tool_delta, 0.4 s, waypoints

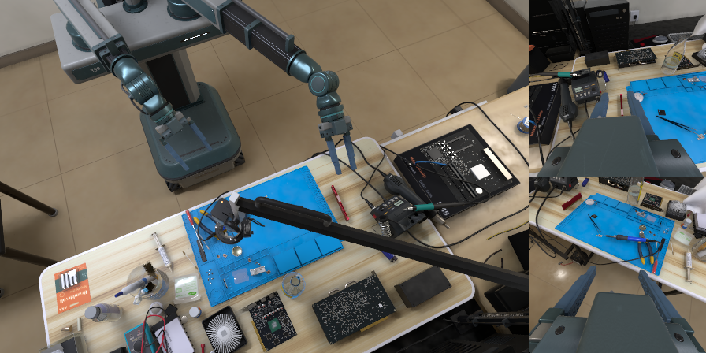R -222 844 447, 50 71 -50, -71 1 -71, 80. L 210 803 386, 27 54 -80, -95 0 -33, 34. Camera 981, -2 91 41, 100 2 0

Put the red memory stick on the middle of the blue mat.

R430501569 L416500553500500500500
